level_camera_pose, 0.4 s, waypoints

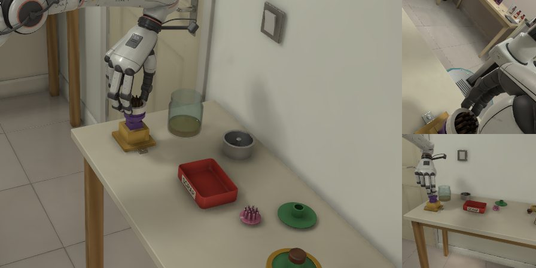R -105 826 1433, 1 100 0, -56 0 -83, 56, tips 20 27 177, 33 105 179, 9 104 178, -14 57 94, -30 56 84. Camera 1751, 5 54 84, 100 -9 0
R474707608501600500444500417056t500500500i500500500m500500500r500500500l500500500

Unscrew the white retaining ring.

R474707608499600500451500413039t502517497i499492499m500493498r500500496l501500496
